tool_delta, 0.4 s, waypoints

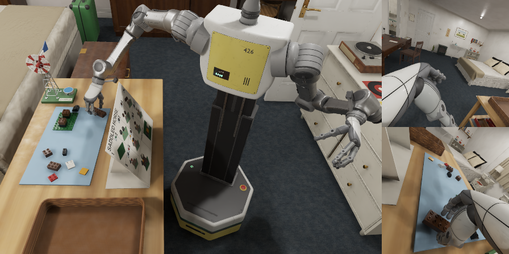R -443 1031 1089, 0 100 -1, -48 -1 -88, 41, tips 14 22 134, 26 78 136, 7 79 135, -11 44 71. L 524 706 602, -78 59 -20, -20 6 98, 104, tips 9 10 133, 25 -112 135, 6 -113 135, -11 -113 131. Camera 1066, 5 72 69, 100 -7 0

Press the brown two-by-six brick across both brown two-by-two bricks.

R500500508500500500487t500505501i500491500m500492500r500500500 L500500500500500500500t500500500
